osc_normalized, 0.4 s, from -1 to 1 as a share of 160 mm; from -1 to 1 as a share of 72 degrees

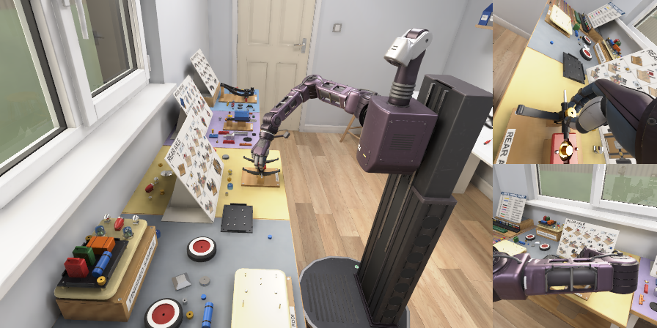R 460 -172 92, 0 0 -100, 47 88 0, 14, tips 12 26 104, 20 52 105, 5 52 104, -8 34 48, -18 35 43. Base. Camera 489 914 734, 3 -86 -50, -100 -5 3

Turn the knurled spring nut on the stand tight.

[0.003, 0.001, -0.001, 0.002, -0.007, 0.021, 0.48, -0.017, -0.086, 0.010, 0.002, 0.046, 0.006, 0.000, 0.044, 0.007, 0.000, -0.008, 0.007, 0.000, 0.000, 0.000, 0.000, 0.000, 0.000]
